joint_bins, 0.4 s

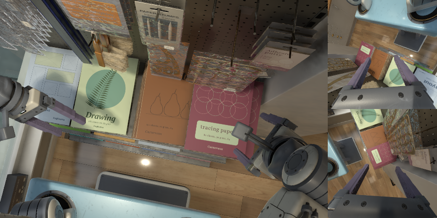R joints 23 -15 102 12 80 91, 568 -251 575, 27 11 -96, 89 -42 20, 80. L joints 22 0 120 28 86 -5, 520 161 451, -18 -57 -80, -47 76 -44, 70. Torso joints 908. Camera 487 -83 1212, 15 3 -99, 19 -98 0

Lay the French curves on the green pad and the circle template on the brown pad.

128 128 128 128 128 128 255 141 162 149 164 117 117 210 128
